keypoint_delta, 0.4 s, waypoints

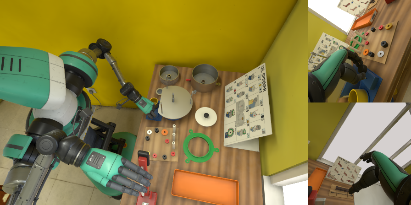R -107 558 97, 46 87 -19, 80 -50 -32, 96, tips 15 -12 123, 21 106 124, 4 106 125, -13 107 122, -28 104 102. L -108 1043 517, 24 97 5, -71 14 69, 25, tips 15 -26 124, 24 -66 125, 6 -65 126, -10 -43 56, -22 -42 51. Base. Camera 1129, -7 86 50, 100 8 0

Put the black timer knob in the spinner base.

R500500500 L504515530513499488490503507t501490498i499505499m500506498r500501500l500500500 B500500500
